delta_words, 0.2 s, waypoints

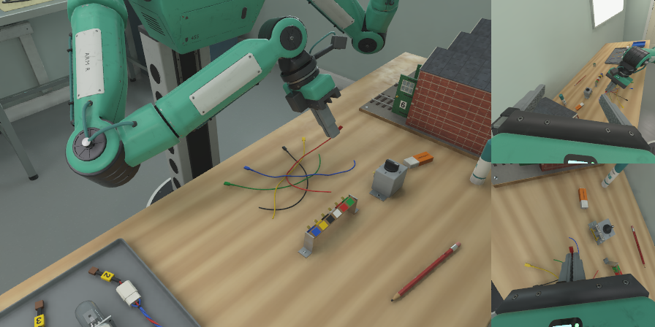R 158 435 620, 49 86 -16, 40 -38 -84, 3. L 343 174 833, -11 28 -95, -88 42 22, 110. Camera 1377, -2 64 77, 100 3 0

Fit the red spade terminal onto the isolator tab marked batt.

R right 6 down 6 near 2 tipaway 5 cw 8 close 2 L right 0 tipaway 0
